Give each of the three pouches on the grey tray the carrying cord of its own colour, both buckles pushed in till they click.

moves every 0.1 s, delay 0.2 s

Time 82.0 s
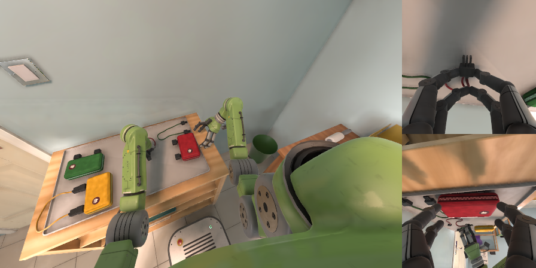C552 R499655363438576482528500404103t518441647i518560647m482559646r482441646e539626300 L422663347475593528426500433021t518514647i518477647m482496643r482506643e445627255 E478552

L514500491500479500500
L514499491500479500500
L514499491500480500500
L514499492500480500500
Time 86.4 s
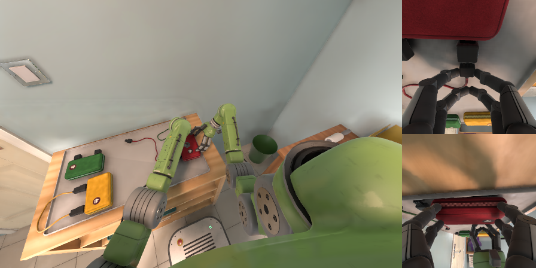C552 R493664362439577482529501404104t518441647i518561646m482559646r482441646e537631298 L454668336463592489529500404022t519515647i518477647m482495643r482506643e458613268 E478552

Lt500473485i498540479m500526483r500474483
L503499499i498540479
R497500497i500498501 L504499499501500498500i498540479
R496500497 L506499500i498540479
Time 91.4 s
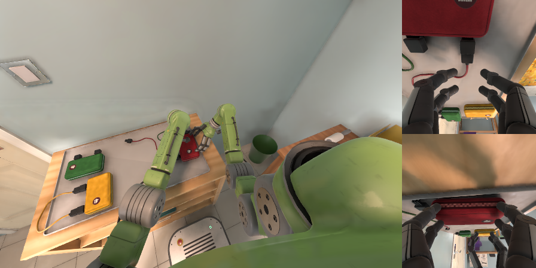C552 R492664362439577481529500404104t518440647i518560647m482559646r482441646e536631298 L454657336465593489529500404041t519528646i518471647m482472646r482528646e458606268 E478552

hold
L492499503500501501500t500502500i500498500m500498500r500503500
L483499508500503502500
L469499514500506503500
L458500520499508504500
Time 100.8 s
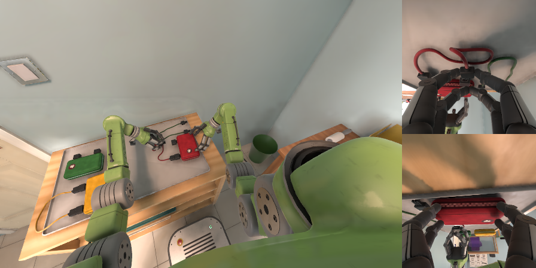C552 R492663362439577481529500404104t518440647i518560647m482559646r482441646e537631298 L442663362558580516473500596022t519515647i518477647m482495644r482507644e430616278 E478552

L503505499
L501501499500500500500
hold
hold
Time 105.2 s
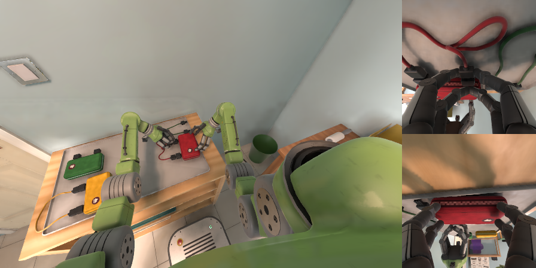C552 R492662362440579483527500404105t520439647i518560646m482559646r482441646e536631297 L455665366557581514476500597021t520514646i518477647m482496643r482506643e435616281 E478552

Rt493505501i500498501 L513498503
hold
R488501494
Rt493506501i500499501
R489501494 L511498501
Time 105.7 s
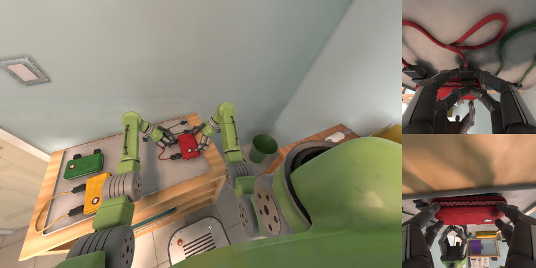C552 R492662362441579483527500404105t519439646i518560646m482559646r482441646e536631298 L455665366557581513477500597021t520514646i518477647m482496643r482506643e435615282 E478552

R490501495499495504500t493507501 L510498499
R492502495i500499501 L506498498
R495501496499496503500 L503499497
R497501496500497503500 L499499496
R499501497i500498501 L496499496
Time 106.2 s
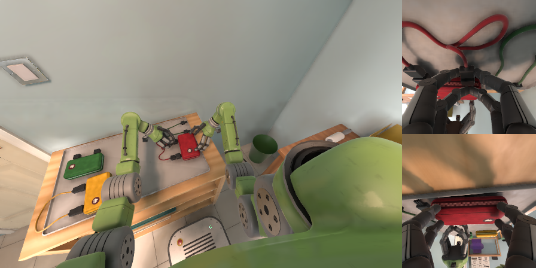C552 R492662362440578483527500404105t516439646i518560647m482559646r482441646e536630297 L455665365557581514477500597021t520514646i518477647m482496643r482506643e435616281 E478552

R500501497500498502500 L495498497
R502500499t500504501i500500499 L495499498
Rt503500500i500501499 L497499498t499479491i500533486m500518490r500481490
Rt505496499 Lt499486495i500524492m500509496r500490496
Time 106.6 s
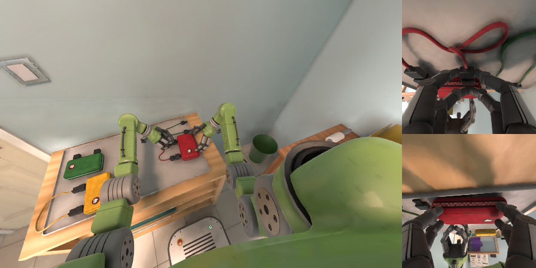C552 R492662362438577482528500404097t512445647i518558647m482559646r482441646e537631297 L453665364559580514476500597021t519514646i518477647m482496643r482506643e434617280 E478552

Rt504495499 Lt500487495i500522492m500507496r500492496
Rt504496499 Lm500508496
Lt500489496i500517495m500506497r500493497
Lt500496499i500506499m500503499r500498499
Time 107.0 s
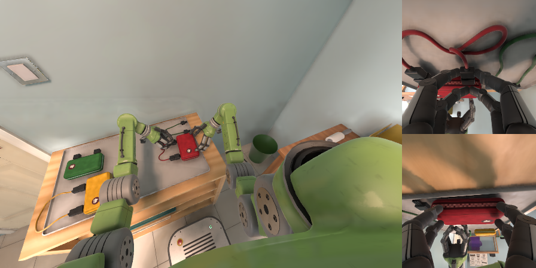C552 R492662362438576482529500404103t518441646i518559646m482559646r482441646e537631298 L453665364559580514476500597022t519515647i518477647m482495643r482507643e434617280 E478552

L500498499t499500500i500499500m500500501r500501500
Lt500501500i500499500m500499500r500501500
Lt500502500i500498500m500498500r500502500
Lt500502500i500498500r500502500
L500498498t500505499i500495499m500492500r500508500
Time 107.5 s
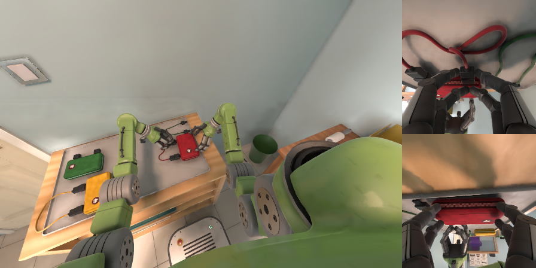C552 R492662362438576482529500404103t518440646i518559646m482559646r482441646e537631298 L453665364559580514476500597027t518518647i518475648m482493644r482509644e434616280 E478552

L499494498t500510499i500491499m500482502r500515502
L499489498i500493499m500481502r500516502
L499482499t500506500i500497500r500512502
L499479499i500501500m500492501r500507501
L499480498i500504500
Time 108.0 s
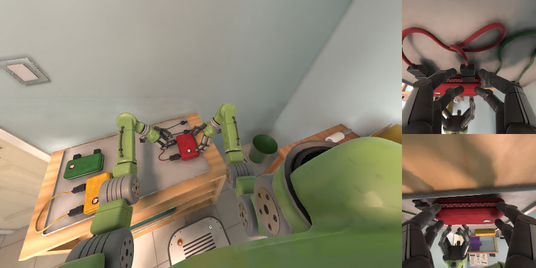C552 R492662362438576482529500404103t518440646i518559646m482559646r482441646e537631298 L452662364559580514476500597044t518527646i518467647m482477646r482523646e434615280 E478552

L499485498i500504500
L500491499r500501500
L500496499
hold
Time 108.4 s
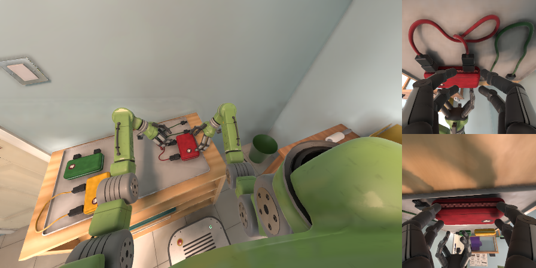C552 R492662362438576482529500404103t518440646i518559646m482559646r482441646e537631298 L452655364559580515476500597041t518528647i518471647m482472646r482528646e434613280 E478552

hold
R501499499 L501499498500498500500t500506500i500495500m500494500r500506500
R503498499 L503498498500495500500t500511500i500489500m500488500r500511500
R507495498 L506498498500490501500t500516500i500484500m500484500r500516500
R511493495 L509498498500486501500t500517500i500482500m500482500r500518500
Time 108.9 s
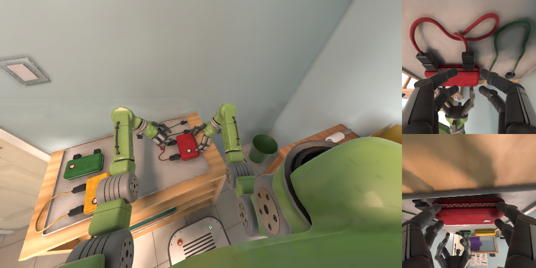C552 R493662362438576482529500404103t518440646i518559646m482559646r482441646e537631298 L452654364558580515474500597046t518531647i518469647m482470646r482530646e434614279 E478552

R515492491 L511498497500483501500t500518500i500481500m500481500r500519500e511517481
R517492487 L513498497500481501500t500518500i500481500m500481500r500519500e512518481
R519492484 L513498497500480500500t500518500i500481500m500481500r500519500
R519492483 L512497497500480500500t500519500i500482500m500481500r500519500
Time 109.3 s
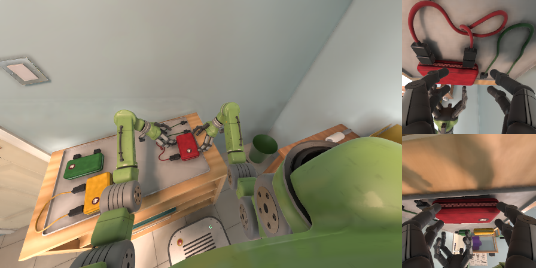C552 R497660360438576482529501404103t518440646i518559646m482559646r482441646e539630295 L456654364553581527455500589088t518552647i518448647m482449647r482551647e438620271 E478552

R519492482 L512498497499479500500t500513500i500487499m500486500r500514500
R518491482 L513497498499479501500i500493499
R517493483 L512498498500480501500m500498500r500502500
R514494486 L512497497500480501500
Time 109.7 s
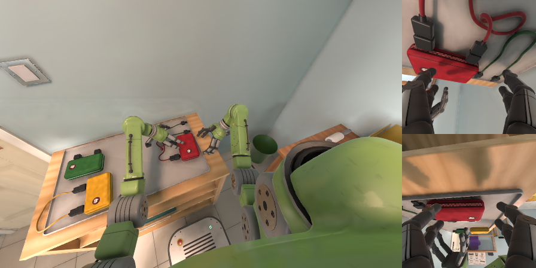C552 R505657353438576482528501404103t518440646i518559646m482559646r482441646e541628288 L461654364542581540431500572126t518573647i518428647m482427647r482573647e443625264 E478552

R510495489 L512498497500480500500
R506496493 L512497498500480500500
Re500489498 L511498497499480500500e506503495
L512498497499480500500
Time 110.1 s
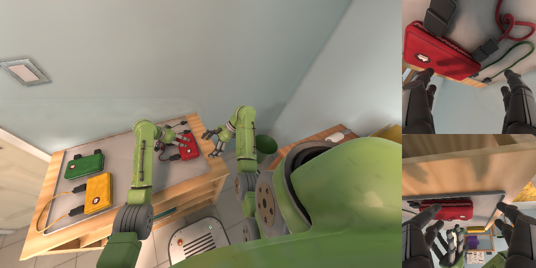C552 R511655348438576482529501404103t518440646i518559646m482559646r482441646e542623284 L466653364526582551411500546126t518574647i518427647m482426647r482574647e448628259 E478552

L512498498499480500500
L512498497499480501500
L512496497499479501500
L512497496499479500500
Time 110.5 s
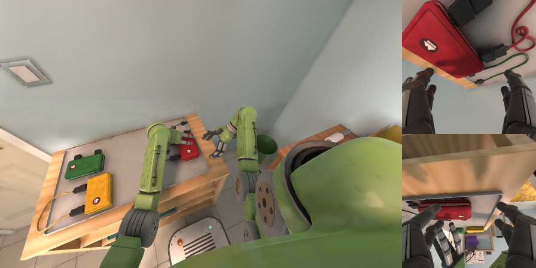C552 R511656348438576482529500404103t518440646i518559646m482559646r482441646e542621284 L470653363513583555402500522126t518574647i518426647m482426647r482574647e453629257 E478552

L511497497500480500500
L511498497500480500500
L511498497499481500500
L509498497499483500500
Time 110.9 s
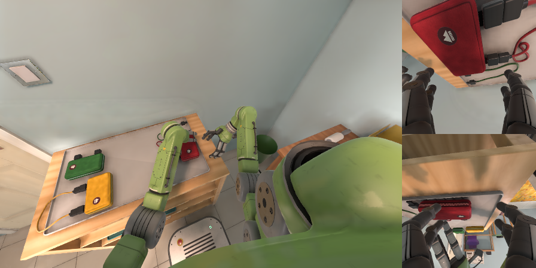C552 R511656348438576482529500404103t518440646i518559646m482559646r482441646e542621284 L474652362496583556400500493126t518574647i518426647m482426647r482574647e458627258 E478552

L506497498500488500500
L504499498500493499500
L501499498500497499500
hold
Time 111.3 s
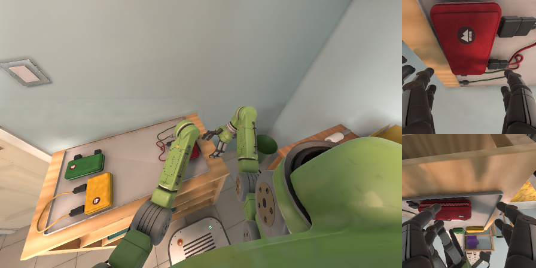C552 R511656348438576482529500404103t518440646i518559646m482559646r482441646e542622284 L477651361484583553404499472126t518574647i518426647m482426647r482574647e461625260 E478552

L500499498500500500500
hold
L500500499t500497500i500503500m500503500r500497500
L499505499t500497501i500505502m500505502r500495502
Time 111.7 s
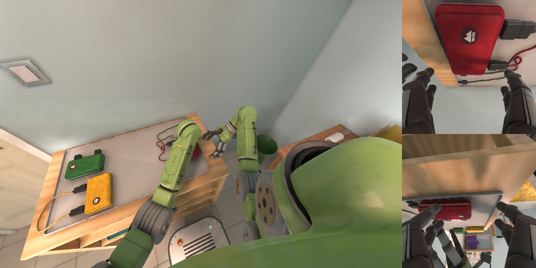C552 R511656348438576482529500404103t518440646i518559646m482559646r482441646e542622284 L478651361484584552405500470126t518574647i518426647m482426647r482574647e462624260 E478552

L499512499t500489503i500517505m500517505r500483505
L499520499t500498499i500502499m500502499r500498499
L499524499t500494501i500511502m500510502r500490502
L499526499t500504498i500493497m500492497r500508497
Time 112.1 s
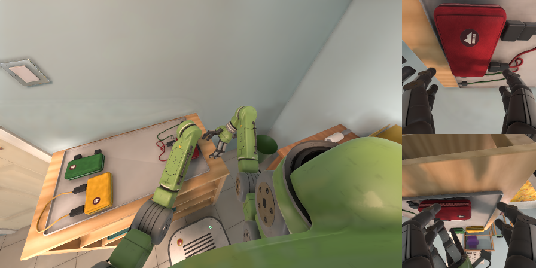C552 R511656348438576482529500404103t518440646i518559646m482559646r482441646e542622284 L478655361484584552404500470116t518567649i518436649m482435650r482565650e461626260 E478552

L500523499t500497500i500503500m500503500r500497500
L500518499t500503498i500493497m500494497r500506497
L500512498i500495498r500504498
L499506499
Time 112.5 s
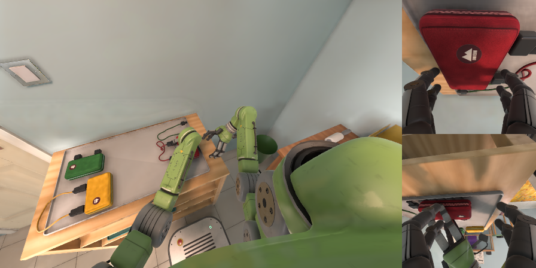C552 R511656348438576482529500404103t518440646i518559646m482559646r482441646e542622284 L478665361484584552405500470114t518566648i518436648m482435649r482564649e461629258 E478552

hold
Li500499500m500499500
hold
Lt500495500i500504500m500503500r500497500
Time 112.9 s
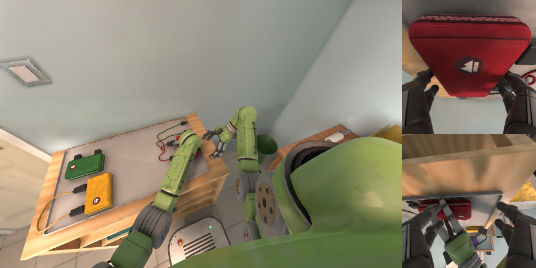C552 R511656348438576482529500404103t518440646i518559646m482559646r482441646e542622284 L478668362484584552404500470123t518569646i518430646m482430647r482569647e460629258 E478552

Lt500489500i500510500m500509500r500492500
Lt500488500i500512500m500512500r500488500
Lt500491500i500512500m500512500r500489500
Lt500498501i500500501m500512500r500489500
Lt500507501i500499501m500512500r500488500
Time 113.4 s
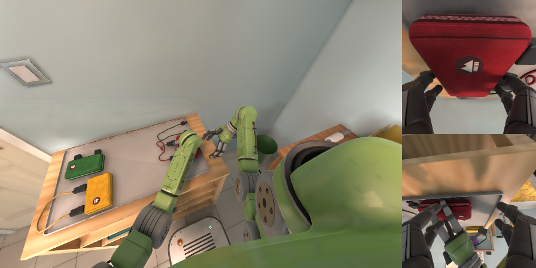C552 R511656348438576482529500404103t518440646i518559646m482559646r482441646e542622284 L478668362484584552404500470103t518559646i518440646m482442647r482558647e460629258 E478552

Lt500504500i500503500m500501500r500499500
Lt500498501i500511501m500507501r500493501
Lt500489501i500518501m500515501r500486501
Lt500487502i500521501m500519501r500481501
Lm500518500r500481500
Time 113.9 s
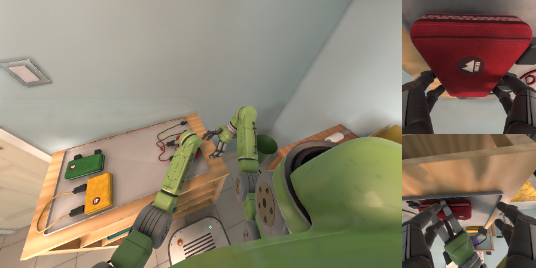C552 R511656348438576482529500404103t518440646i518559646m482559646r482441646e542622284 L478668362484584552404500470103t518561647i518442647m482446647r482555647e460629258 E478552

L499499498r500481500
hold
hold
hold
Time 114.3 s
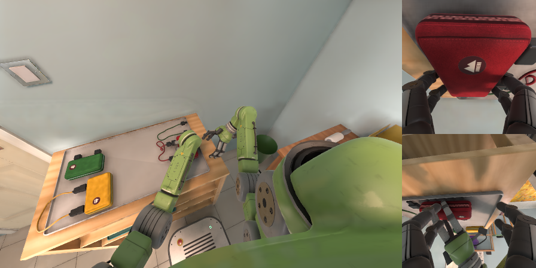C552 R511656348438576482529500404103t518440646i518559646m482559646r482441646e542622284 L478668361484584552405500470093t518556648i518448647m482451647r482552647e460629258 E478552

hold
Li500514500
Lt500494500
L500495499r500484500
L498490498500501500500
L491483495500505500500
L481480492500510500500
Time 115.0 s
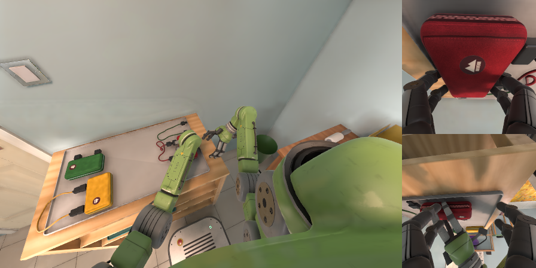C552 R511656348438576482529500404103t518440646i518559646m482559646r482441646e542621284 L478666361484584552404500471088t518554648i518450647m482453647r482550647e460629258 E478552

L473484488501516500500
L467492485501519500500i500510500
L465497484500520500500
L466498485500520500500m500510500
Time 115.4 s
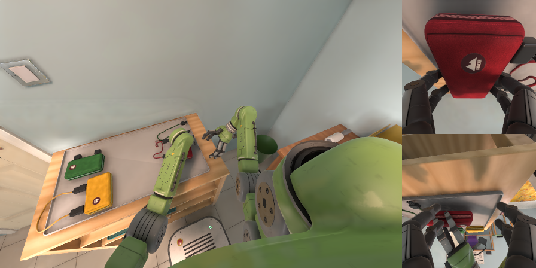C552 R511656348438576482529500404103t518440646i518559646m482559646r482441646e542621283 L470660358493584554401500487086t518554648i518452647m482454647r482550647e454631251 E478552

L466499484500520501500
L466500481500520501500
L466500476500521500500
L467500470500521500500
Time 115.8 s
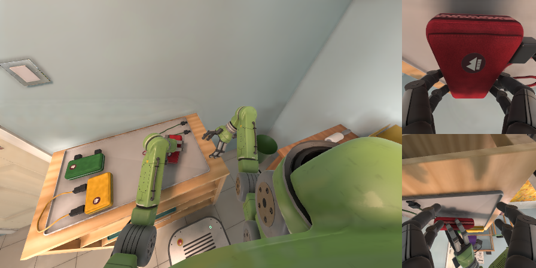C552 R511656348438576482529500404103t518440646i518559646m482559646r482441646e542621284 L456660352509584554401500516085t518553648i518452648m482454647r482549648e448633244 E478552

L468499463500520501500
L469499457500520501500i500508500
L469499453499520500500
L469500451499520500500
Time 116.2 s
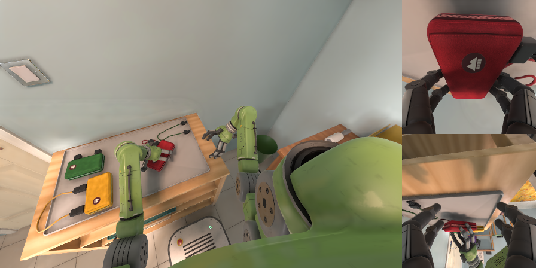C552 R511656348438576482529500404103t518440646i518559646m482559646r482441646e542621284 L443660339524583550410500544084t518553648i518453648m482455647r482549648e444633236 E478552

L470501451499520501500
L471502453499519501500
L474505458499517500500
L479509465499515500500
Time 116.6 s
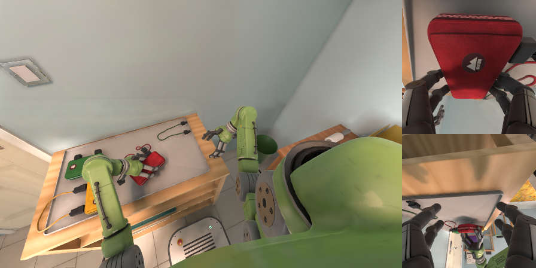C552 R511656348438576482529500404103t518440646i518559646m482559646r482441646e542622284 L431660320537583541426500567084t518553648i518453648m482455647r482548648e444632230 E478552

L486513476499510501500
L492516486499505501500
L497513494
L499508498
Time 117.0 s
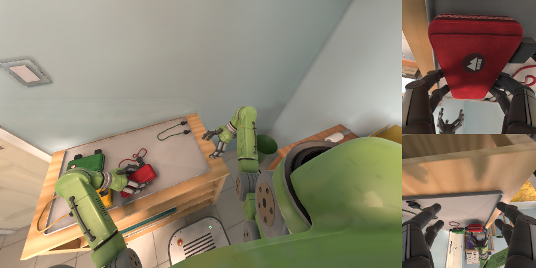C552 R511656348438576482529500404103t518440646i518559646m482559646r482441646e542622284 L423664307543583534439499579083t518552648i518453648m482455647r482548648e444632228 E478552

L500503499
hold
hold
hold
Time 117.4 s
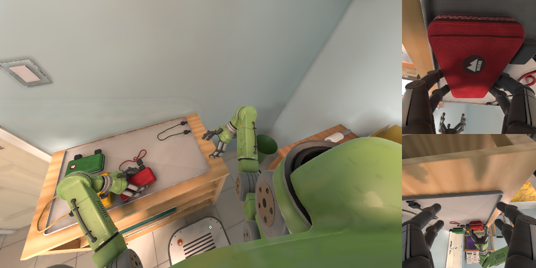C552 R511656348438576482529500404103t518440646i518559646m482559646r482441646e542622284 L423667306543584533440500580083t518552648i518453648m482455647r482548648e444632228 E478552

Lt500499500i500504500m500504500r500493500
L500499499t500501500i500499500m500499500r500501500
hold
Lt500502500i500498500m500498500r500502500
Lt500502500i500498500m500498500r500503500
Lt500503500i500497500m500497500r500504500
Lt500507500i500491500m500488500r500511500
Lt500512499i500485500m500483500r500518499
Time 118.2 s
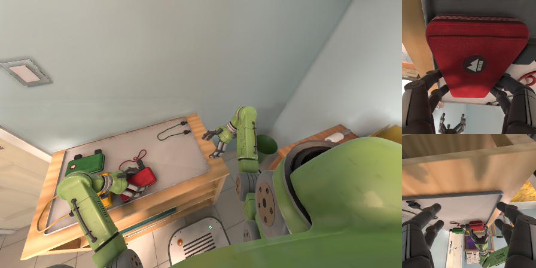C552 R511656348438576482529500404103t518440646i518559646m482559646r482441646e542622284 L423667306543584533440500580088t518555648i518451648m482453647r482550648e444632228 E478552

Lt500512499i500483499m500481499r500519498
L500498499500501500500t500509499r500510499
L500493499
L500487500r500499500
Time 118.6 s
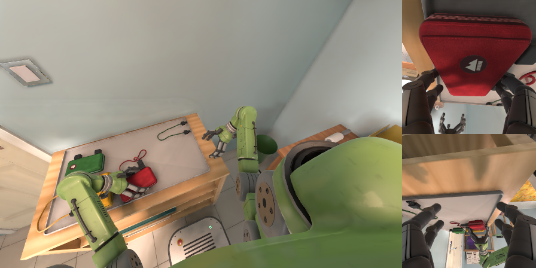C552 R511656348438576482529500404103t518440646i518559646m482559646r482441646e542622284 L423667306543584533440500580117t518568647i518435647m482435647r482569647e444632228 E478552

L501480499t501499500
L501476499
L500478499
L500483499
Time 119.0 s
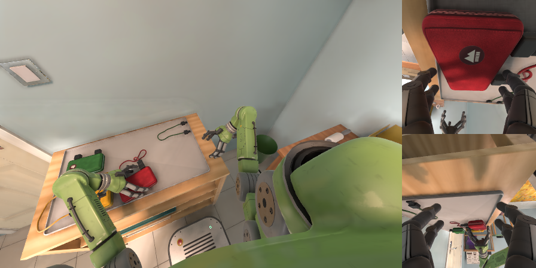C552 R511656348438576482529500404103t518440646i518559646m482559646r482441646e542622284 L423660306543584533440500580122t519570647i518432647m482431647r482569647e443629229 E478552

L500490499
hold
hold
hold
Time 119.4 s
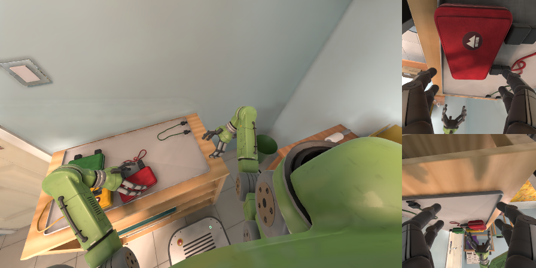C552 R511656348438576482529500404103t518440646i518559646m482559646r482441646e542622284 L423655307544584533440500580122t519569647i518432647m482431647r482569647e442626230 E478552

R498500498 L492499498500499500500t500505500i500494500m500495500r500505500
R495500497 L481499496
R490499496500499500500 L464498494500498500500i500496500
R484499496500498500500 L452498492500497500500
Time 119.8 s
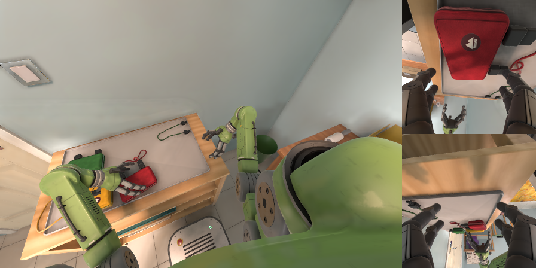C552 R510656348438576482529500404103t518440646i518559646m482559646r482441646e542622284 L419655306543584533439500580126t519573647i518426647m482427647r482573647e441626231 E478552

R478499494500497500500 L444498490500497501500
R473499493500497500500 L443498490499497501500
R467499491500497500500 L443498490499496501500
R463499490500496500500 L443498490500496502500
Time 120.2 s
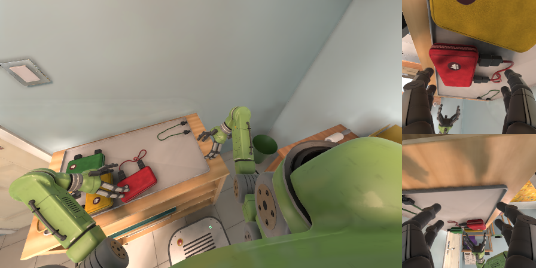C552 R502656346439577479532500405103t518440646i518559646m482559646r482441646e540623283 L398655303542584534437500577126t519574647i518426647m482426647r482574647e431622237 E478552

R460500489500496500500 L443498490500496502500
R457499489500495500500 L443497489499497502500
R456499489500495501500 L445497484499497501500
R456499489500496501500 L447498478499496502500
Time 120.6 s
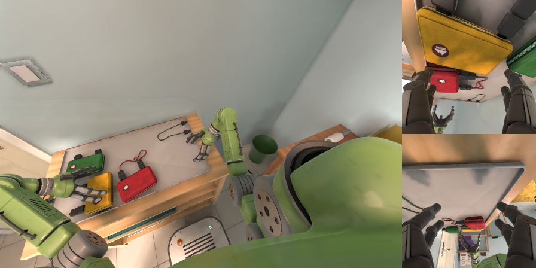C552 R483656341441577475539500408103t518440646i518559646m482559646r482441646e536625283 L371654299540585536433501574126t519574647i518426647m482426647r482574647e416617241 E478552

R456499488500496501500 L452498469500496502500
R457499488500495501500 L458497462500496502500
R458499488500495501500 L464497455499497501500
R458499489501496500500 L468497452499497501500
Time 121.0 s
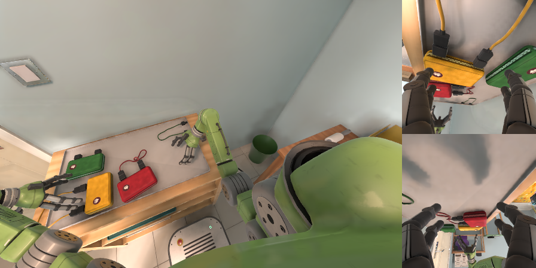C552 R467656337443577471544500410103t518440646i518559646m482559646r482441646e530626285 L354653288538585537429500571126t519574647i518426647m482426647r482574647e403612239 E478552

R457499490501496500500 L470498451499497501500
R457499490500496501500 L471498451499497502500
R459499489500496501500 L471498451499497501500
R462499490500496501500 L471497451499497501500
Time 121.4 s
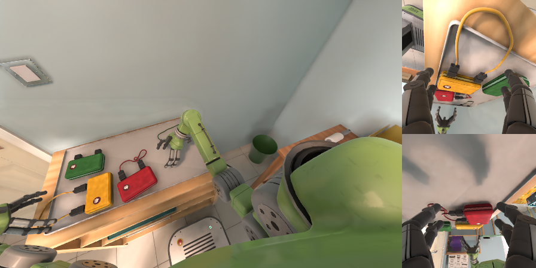C552 R448656333445577468550500413103t518440646i518559646m482559646r482441646e522626289 L340653269535585538426500568126t519574647i518426647m482426647r482574647e394607232 E478552

R466499491500496500500 L471497451
R471499493500497500500 L471497450499498501500
R478499494501498501500 L471497451499497501500
R484499495501498501500 L473497454499497501500
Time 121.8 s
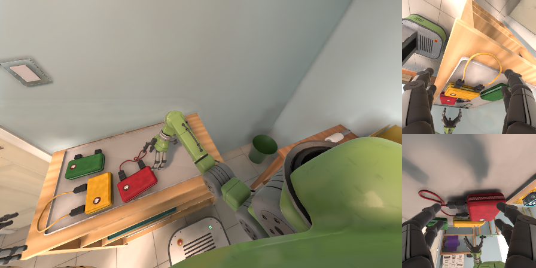C552 R434656330447577464555499417103t518440646i518559646m482559646r482441646e514624293 L328652249534586539424500565126t519574647i518426647m482426647r482574647e384602224 E478552

R490499496 L479497464499498502500
R494499498 L486497476
L495498488499499501500
hold
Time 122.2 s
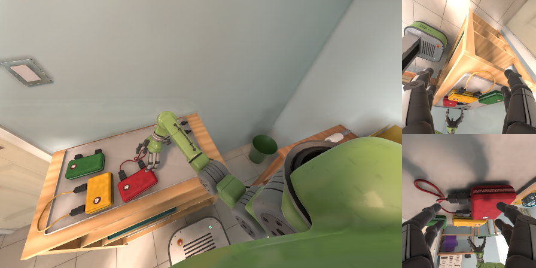C552 R428656329447577464557500418103t518440646i518559646m482559646r482441646e511623294 L318652234532586539423500563126t519574647i518426647m482426647r482574647e375598217 E478552

L502499500
hold
R501499499
hold
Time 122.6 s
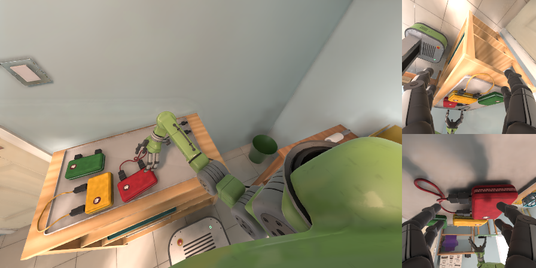C552 R428656329447577464557500418103t518440646i518559646m482559646r482441646e511623294 L317652233532587539422500563126t519574647i518426647m482426647r482574647e374598216 E478552

hold
L503499500
L504498500
R503500500 L504498500
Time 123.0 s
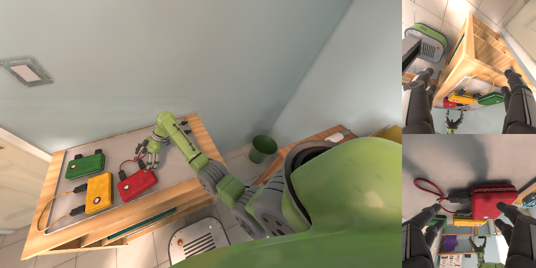C552 R428656329447577464557500418103t518440646i518559646m482559646r482441646e511623294 L317652233532587539422500563126t519574647i518426647m482426647r482574647e375598216 E478552

hold
hold
L502499500
R501499499 B500500498
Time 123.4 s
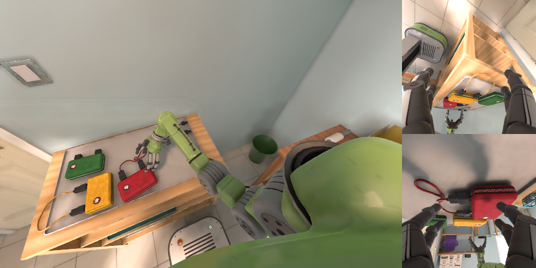C552 R428656329447577464557500418103t518440646i518559646m482559646r482441646e511623294 L318652233532587539422500563126t519574647i518426647m482426647r482574647e375598216 E478552

B500500490
B500501476
B500502461
B500502448
B500503438
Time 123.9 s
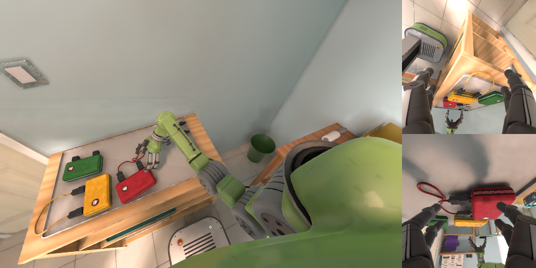C552 R428656329447577464557500418103t518440646i518559646m482559646r482441646e511623294 L318652233532586539422500563126t519574647i518426647m482426647r482574647e375598217 E478552

B500503430
B500503425
B500503422
B500503423
